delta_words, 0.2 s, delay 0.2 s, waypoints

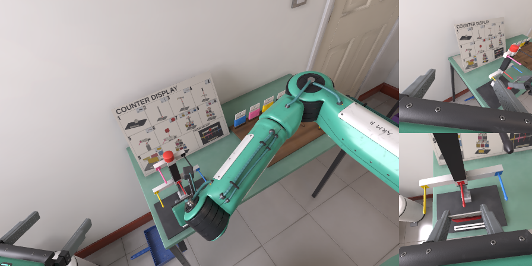R -100 592 277, -32 76 56, 87 0 50, 55. L -342 415 154, 8 40 91, 99 9 -13, 110. Base. Camera 1515, -8 74 67, 99 11 0

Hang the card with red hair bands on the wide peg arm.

R left 8 away 15 cw 1 close 8 L right 0 tipaway 0 B499500500
